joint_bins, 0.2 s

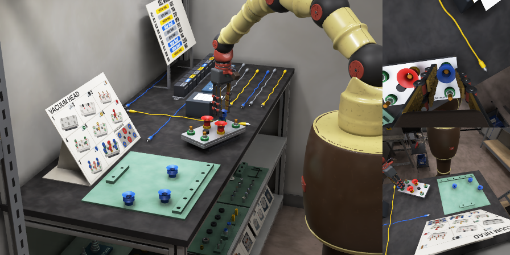R joints 58 55 23 52 0 49 -8, 431 -645 99, 0 0 -100, -77 -63 0, 38. Torso joints 414. Camera 510 1630 1006, 2 -92 -40, -100 -2 -1

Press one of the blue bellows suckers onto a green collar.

128 131 128 126 128 127 128 56 128
